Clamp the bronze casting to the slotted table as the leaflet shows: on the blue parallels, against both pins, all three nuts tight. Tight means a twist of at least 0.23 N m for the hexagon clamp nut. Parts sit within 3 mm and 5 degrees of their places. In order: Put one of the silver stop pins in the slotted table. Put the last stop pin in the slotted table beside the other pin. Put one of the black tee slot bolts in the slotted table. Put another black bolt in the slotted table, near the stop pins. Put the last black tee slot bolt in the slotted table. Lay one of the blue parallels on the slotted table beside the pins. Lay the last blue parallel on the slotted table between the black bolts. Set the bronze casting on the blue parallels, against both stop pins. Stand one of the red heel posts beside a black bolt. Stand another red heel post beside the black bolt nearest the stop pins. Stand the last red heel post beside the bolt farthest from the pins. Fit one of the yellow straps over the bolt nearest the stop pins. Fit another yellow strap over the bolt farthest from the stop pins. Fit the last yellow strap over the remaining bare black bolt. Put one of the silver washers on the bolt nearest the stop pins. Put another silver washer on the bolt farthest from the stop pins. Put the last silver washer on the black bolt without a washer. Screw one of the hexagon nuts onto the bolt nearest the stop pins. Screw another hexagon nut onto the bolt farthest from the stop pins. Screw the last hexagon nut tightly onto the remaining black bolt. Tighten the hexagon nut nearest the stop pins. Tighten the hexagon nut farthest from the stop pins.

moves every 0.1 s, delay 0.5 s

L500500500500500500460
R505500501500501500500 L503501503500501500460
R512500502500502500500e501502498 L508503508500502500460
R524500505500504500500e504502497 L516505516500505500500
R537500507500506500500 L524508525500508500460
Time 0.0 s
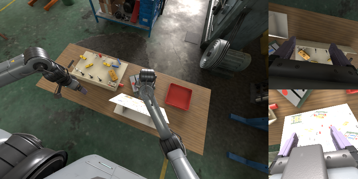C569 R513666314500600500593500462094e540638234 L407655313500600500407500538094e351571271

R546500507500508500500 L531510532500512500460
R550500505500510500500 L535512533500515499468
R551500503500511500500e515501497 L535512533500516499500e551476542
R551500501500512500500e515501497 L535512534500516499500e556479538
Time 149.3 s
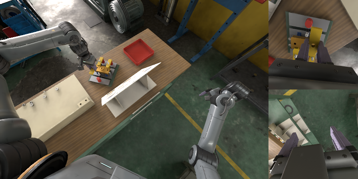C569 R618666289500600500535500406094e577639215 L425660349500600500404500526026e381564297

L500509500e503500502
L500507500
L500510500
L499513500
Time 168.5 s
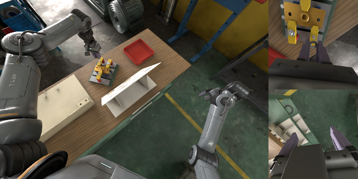C569 R618666289500600500535500406094e577639215 L429662377500600500404500526022e409570310

L500507500
L500507500
L500507500
L500507500
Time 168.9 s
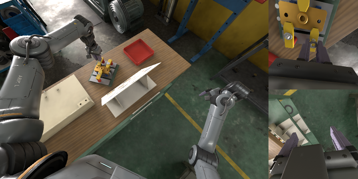C569 R618666289500600500535500406094e577639215 L429669377500600500404500526022e410574310

hold
hold
hold
L500500500500499500511
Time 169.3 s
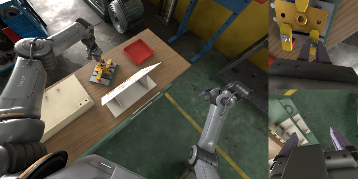C569 R618666289500600500535500406094e577639215 L428673377500600500404500526022e411576310

hold
hold
hold
hold
hold
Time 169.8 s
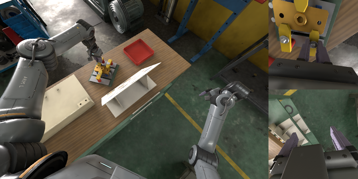C569 R618666289500600500535500406094e577639215 L428674377500600500404500526022e412577310

L500496500
L500488500
L494484497500502500500
L485486490500505500500
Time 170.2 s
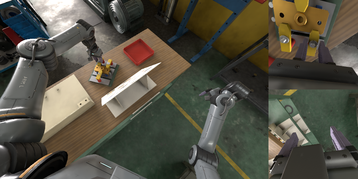C569 R618666289500600500535500406094e577639215 L428674377500600500403500526033e412577310

L473493481500509501500
L463499474500513500500
L458504470500516500500e452492479
L458505469500518500500
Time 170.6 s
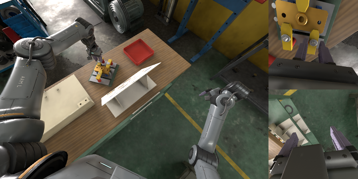C569 R618666289500600500535500406094e577639215 L428672377500600500403500526033e411576310

L458506469499520500500
L457506470499521500500
L457505470500522500500
L457505469500523500500
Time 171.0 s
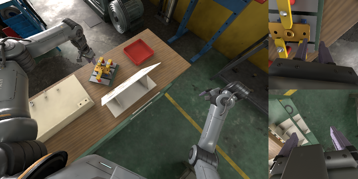C569 R618666289500600500535500406094e577639215 L415669367500600500409500541033e395572305

L458506469500524500500
L457506470500524500500
L457506469499525500500
L458505469500525500500
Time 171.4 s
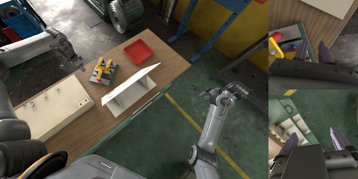C569 R618666289500600500535500406094e577639215 L396671354500600500426500567033e376570293

L458505470500525500500
L457506470500525500500
L457506470500525500500
L457505470500525500500e489503470
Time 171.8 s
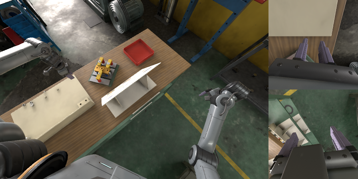C569 R618666289500600500535500406094e577639215 L377674340500600500456500590033e363570279

L457505470500525500500e490504470
L458506470500524500500
L457506469500523500500
L457505469500522501500
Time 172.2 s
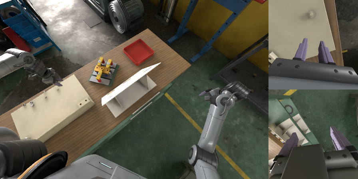C569 R618666289500600500535500406094e577639215 L358676327500600500493500600033e354570265

L457505469500521501500
L457506469500520500500
L458505470500518500500
L459505471500516500500e499501494
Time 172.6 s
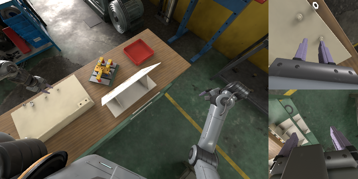C569 R618666289500600500535500406094e577639215 L341678315500600500525500597033e349571252

L466504476500512500500
L476503484500508501500
L487502491500505501500
L495501496
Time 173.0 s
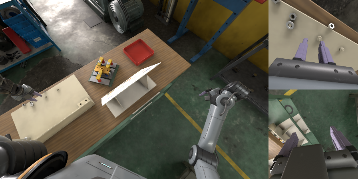C569 R618666289500600500535500406094e577639215 L322681301500600500555500583033e348569245

hold
hold
hold
L500504501
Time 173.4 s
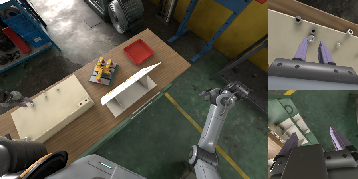C569 R618666289500600500535500406094e577639215 L307682290500600500571500571033e347569244

L500509501
L500513501
L500515500e502502512
L500513500e504500510
L500508499e502499507
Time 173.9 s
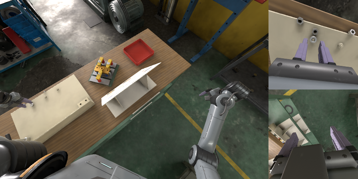C569 R618666289500600500535500406094e577639215 L306683290500600500571500570033e347569244

L500503500
L500501500
hold
hold
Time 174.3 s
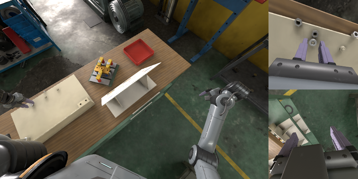C569 R618666289500600500535500406094e577639215 L306687290500600500571500570033e348570248

L500500500500500500467
hold
hold
hold
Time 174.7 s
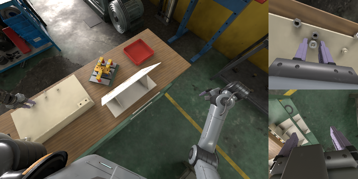C569 R618666289500600500535500406094e577639215 L306690290500600500571500570033e349570250

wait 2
L500499500
L500494500
L503489501
L512489506e497491494
L524492511e500492493
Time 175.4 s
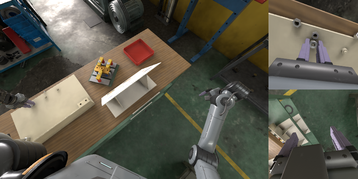C569 R618666289500600500535500406094e577639215 L306690290500600500571500570022e349570250

L536492517
L544491521
L547491522
L547491522
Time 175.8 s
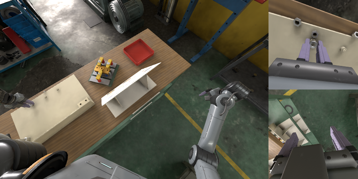C569 R618666289500600500535500406094e577639215 L307688290500600500571500570022e348569248

L548491522
L547491522
L547491523
L547491523
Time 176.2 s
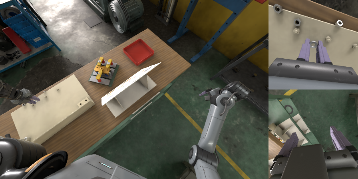C569 R618666289500600500535500406094e577639215 L321684297499600500571500570022e348566245

L547491522
L547491522
L547491522
L547490522
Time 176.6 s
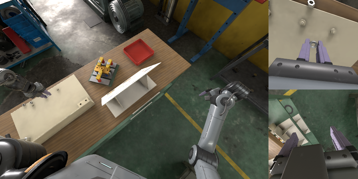C569 R618666289500600500535500406094e577639215 L342679307499600500571500570022e348566247

L547490522
L547491522
L547491522
L547491522e518502532
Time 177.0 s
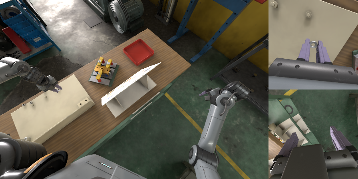C569 R618666289500600500535500406094e577639215 L360676315499600500571500570022e350568255

L547491522e521498532
L547490522e524498532
L547491522e527499532
L547491522e530499532
